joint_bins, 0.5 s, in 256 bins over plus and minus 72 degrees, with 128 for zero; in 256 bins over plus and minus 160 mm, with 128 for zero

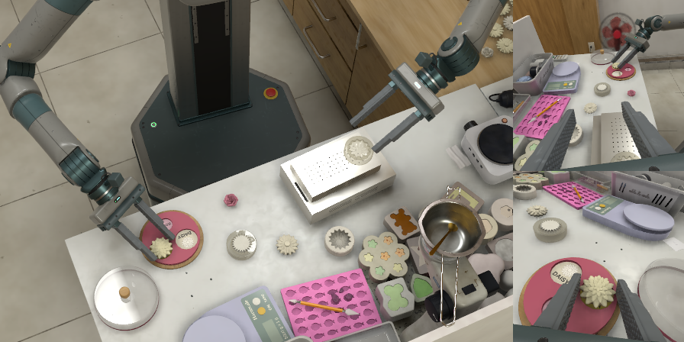R joints -5 46 -9 112 -118 41 -22, 575 -316 781, 67 48 -56, 58 -81 0, 54. L joints 67 68 -78 117 -59 35 -52, 554 179 993, 22 -85 -49, -97 -25 0, 70. Torso joints 710. Base. Camera 1384 -390 2545, -46 17 -87, 32 95 2

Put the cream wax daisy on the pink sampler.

128 129 129 130 128 129 130 128 128 128 128 128 128 128 128 140 128 128 128 128
